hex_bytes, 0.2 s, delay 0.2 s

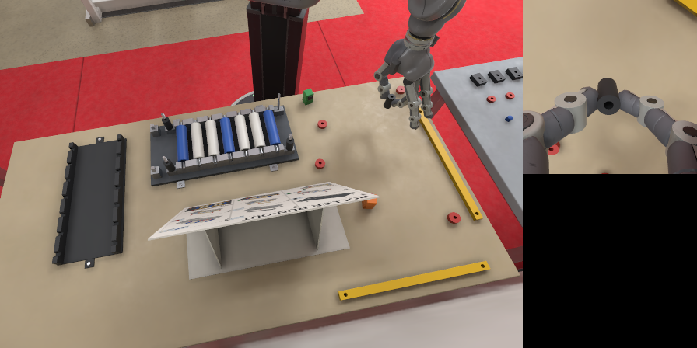R 356 635 553, 5 100 -6, 59 -7 -81, 15, tips 0 -22 175, 30 104 173, 0 16 177, -30 105 171. Base. Camera 1594, -3 90 44, 100 3 0

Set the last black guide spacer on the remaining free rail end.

5D162B7577FC7FE811FF88008008008008008008008008008007D980F800800800
